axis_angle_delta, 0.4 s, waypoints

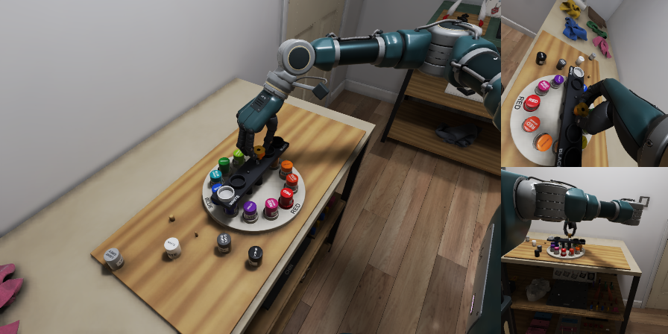R 527 -150 141, 0 0 -100, 33 94 0, 22, tips 15 27 124, 24 65 125, 6 64 125, -10 43 56, -22 42 51. Base. Camera 233 289 609, 42 -57 -71, -82 -58 -1

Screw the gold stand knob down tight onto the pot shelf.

position: 0.0 0.0 -1.0; gripper: 0.8; thumb: 0.2 2.3 -0.7; index: -0.2 -1.3 -0.4; middle: 0.0 -1.1 -0.4; ring: 0.0 -0.1 0.0; little: 0.0 0.0 0.0
base: 0.0 0.0 0.0
